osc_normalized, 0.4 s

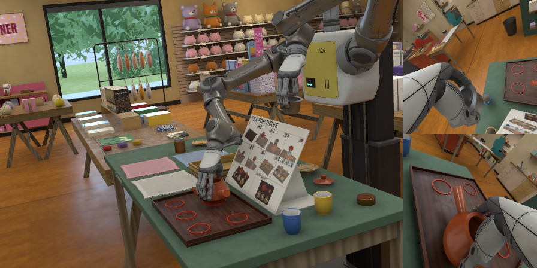R 641 54 53, 0 0 -100, 75 66 0, 104, tips 8 -16 131, 25 116 134, 7 111 136, -11 106 132. L 451 280 372, 0 0 -100, -76 -64 0, 50, tips 13 -19 134, 26 -84 135, 7 -87 136, -11 -47 60. Base. Camera 1173 1424 593, -34 -92 -21, -92 37 -11

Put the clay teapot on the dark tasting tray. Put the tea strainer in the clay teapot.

[-0.007, 0.001, -0.006, 0.000, 0.000, 0.000, -0.95, 0.019, -0.152, -0.019, 0.023, 0.117, -0.025, -0.006, 0.058, -0.006, 0.000, 0.024, -0.006, 0.000, 0.000, 0.000, 0.000, 0.000, 0.000, 0.31, 0.000, 0.000, -0.006, 0.000, 0.000, 0.000, 0.000, 0.000, 0.000, 0.000, 0.000, 0.000, 0.000, 0.000, 0.000]
